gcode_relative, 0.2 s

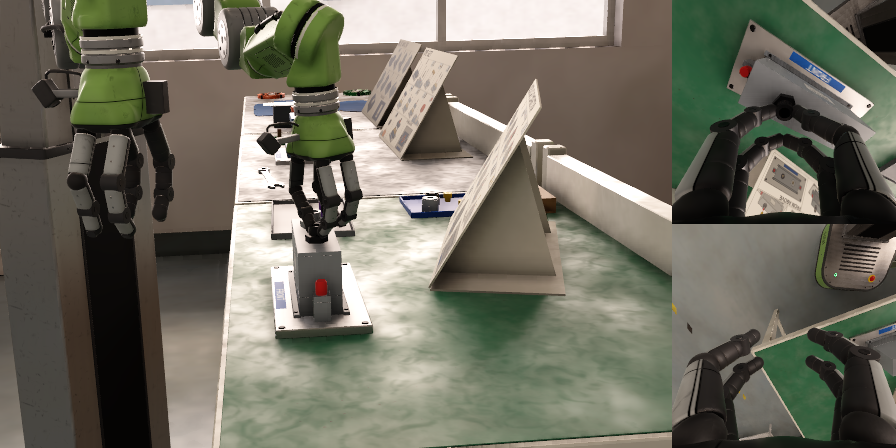R 316 -470 207, 0 1 -100, -11 99 1, 52, tips 18 -34 147, 18 34 146, -18 34 147, -18 -33 146. L 395 -133 123, 5 6 -100, -83 56 -1, 13, tips 19 14 146, 18 -15 147, -18 -5 143, -18 5 142. Base. Camera 843 -1201 412, -37 90 -24, 93 37 -3

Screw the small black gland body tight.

T1 G91 G1 X0.0 Y0.0 Z0.0 A0.0 B0.0 C0.0 S51.8
T2 G91 G1 X3.7 Y-5.9 Z-0.1 A0.2 B0.3 C-23.1 S0.0
